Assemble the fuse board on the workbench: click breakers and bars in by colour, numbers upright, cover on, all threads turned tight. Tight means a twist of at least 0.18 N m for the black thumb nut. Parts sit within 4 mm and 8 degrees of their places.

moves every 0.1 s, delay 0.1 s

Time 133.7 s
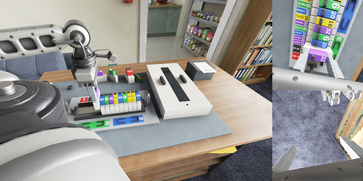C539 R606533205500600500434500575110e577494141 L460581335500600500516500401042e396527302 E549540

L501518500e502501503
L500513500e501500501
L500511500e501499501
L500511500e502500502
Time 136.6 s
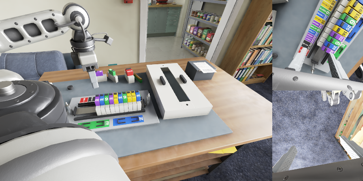C539 R606533205500600500434500575110e577494141 L458571346500600499545499411055e398527307 E549540

L495503523501481500500
L495504522501481500500
L495505522500481500500
L495506523500481500503
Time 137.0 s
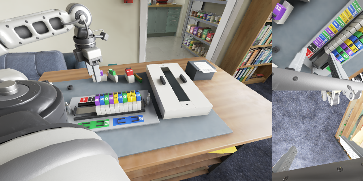C539 R606532205500600500434500575110e577494141 L456572356500600500568500427055e400527311 E549540

L495507523501481500500
L495507522501482500500
L495507522500482500500
L495507523500481501500
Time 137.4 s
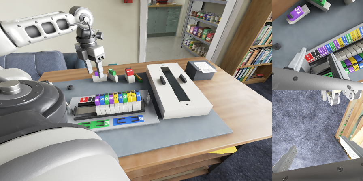C539 R606532205500600500434500575110e577494141 L454575365500600500585500448058e402527314 E549540

L495507523500481501500
L495506522500481500500
L495506522501481500500
L496507523501481500500
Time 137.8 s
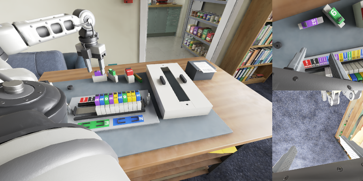C539 R606532205500600500434500575110e577494141 L451578375500600499597500474058e406528319 E549540

L495507523500482500500
L495507522500482500500
L495506522501481500500
L496506521501482500500
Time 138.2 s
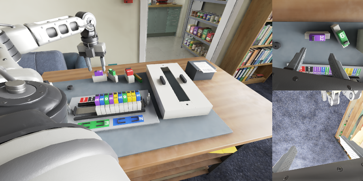C539 R606532205500600500434500575110e577494141 L449581385500600499600500502058e410530324 E549540

L497505517500486501500
L498504511500491501500
L498502505
L499500502501499500500
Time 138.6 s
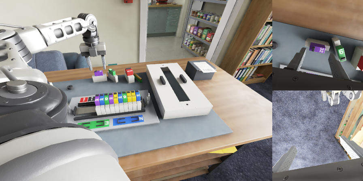C539 R606532205500600500434500575110e577494141 L448583391500600499598501520058e414532328 E549540

hold
hold
L500505500
L500511500
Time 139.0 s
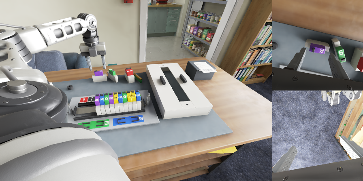C539 R606532205500600500434500575110e577494141 L448583391500600500598500520058e414532328 E549540

L499517499500499499500
L499519499
L499516500
L500511500
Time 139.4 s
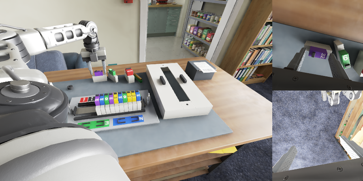C539 R606532205500600500434500575110e577494141 L448589391500600500598500521058e413531327 E549540

L500506500
hold
hold
L500500500500500500471
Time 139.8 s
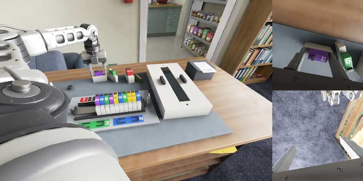C539 R606532205500600500434500575110e577494141 L447592391500600500598500521058e413532328 E549540

hold
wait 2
L500499500
L500493498500502500500
L501486495500504500500
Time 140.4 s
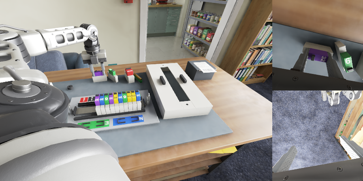C539 R606532205500600500434500575110e577494141 L447592391500600500598500521042e413532328 E549540

L502480489500509500500
L502476483500514500500
L502475479500517500500e488498489
L502476477500518500500
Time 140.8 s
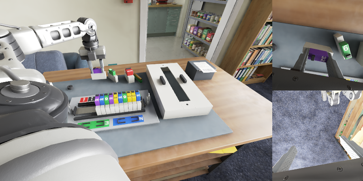C539 R606532205500600500434500575110e577494141 L448586388500600500599500512042e411530325 E549540

L503478477500519500500
L503480477499519500500
L503483477499519500500
L502486477499519500500
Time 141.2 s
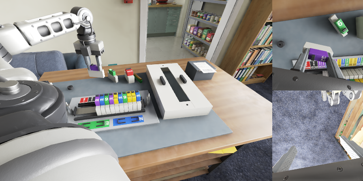C539 R606533205500600500434500575110e577494141 L449575377500600500598500481042e406529320 E549540

L502489477500519500500
L503492477500519500500
L503494477500519500500
L503495477500519500500
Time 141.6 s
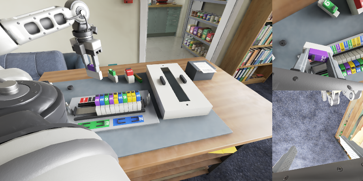C539 R606533205500600500434500575110e577494141 L450570367500600500589500454042e402528315 E549540

L503496477499519500500
L503496477499519500500
L503496477500519499500e494503489
L502496477500519499500
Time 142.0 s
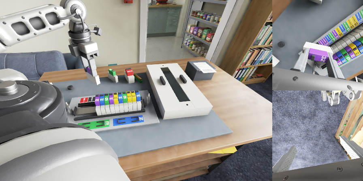C539 R606533205500600500434500575110e577494141 L452568357500600500572500431042e399527310 E549540

L502497477500519500500
L503498477500519500500
L503499477500519500500e495493487
L503500477499519500500e495492487
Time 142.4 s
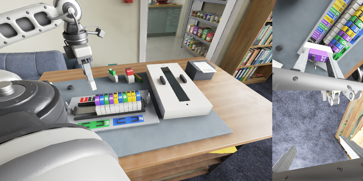C539 R606532205500600500434500575110e577494141 L453567347500600501550500413042e397528304 E549540

L502503477499518500500e495496487
L503505478500517500500e495501488
L502505483500514500500e496503491
L501505489500509500500
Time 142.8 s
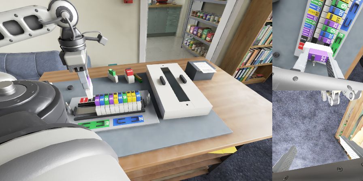C539 R606533205500600500434500575110e577494141 L454568337500600500524500403042e394526299 E549540

L501504495500505500500
hold
hold
hold
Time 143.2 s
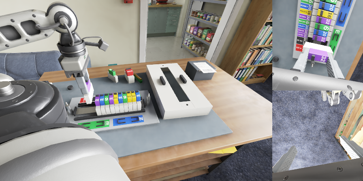C539 R606533205500600500434500575110e577494141 L454570334500600500515500401042e394527297 E549540

L500506500
L501514500
L502524501499499500500
L502531501
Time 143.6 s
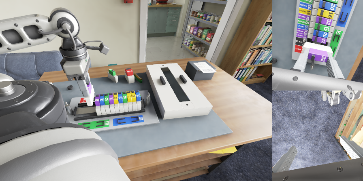C539 R606533205500600500434500575110e577494141 L455574335500600500516500401042e394527297 E549540

L502530501
L502524500
L501518500
L500513500e499504500
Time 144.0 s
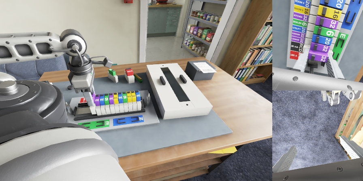C539 R606533205500600500434500575110e577494141 L455586335500600499516499401042e394526298 E549540

L500511500e500503501
L500511500
L499515500
L499518500
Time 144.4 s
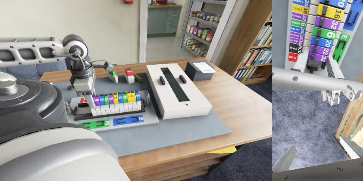C539 R606533205500600500434500575110e577494141 L455588335500600500516500401042e394526299 E549540

L499514500
L499509500
L499503500
L499497500
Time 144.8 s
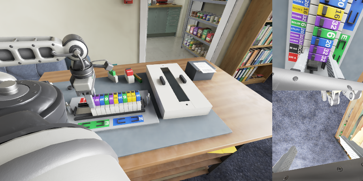C539 R606533205500600500434500575110e577494141 L456588335500600500516500401042e394526298 E549540

L499496500
hold
hold
hold
L499496500500500500513
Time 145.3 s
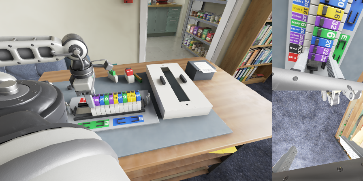C540 R606532205500600500434500575110e577494140 L456588335500600500516500401042e394526298 E549540

hold
hold
hold
L500496500
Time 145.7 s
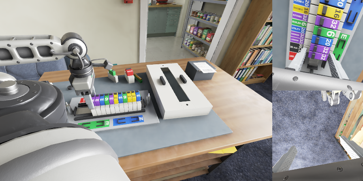C539 R606533205500600500434500575110e577494141 L455587335500600500516500401055e394526298 E549540

L500489500
L501480502
L501471504500499500500e501505504
L501469510500497500500
